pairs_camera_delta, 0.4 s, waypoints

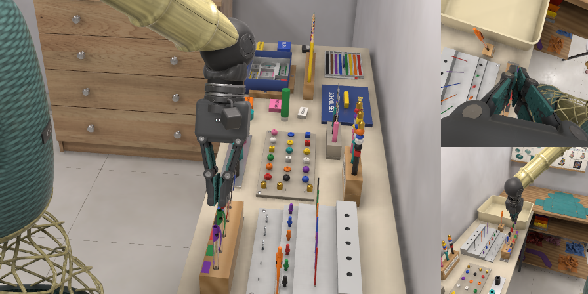R -2 73 959, -6 99 11, -99 -7 13, 3. Camera 744, 0 -85 -52

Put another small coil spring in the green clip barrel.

position x=+0 y=+11 z=+7 grip=-3
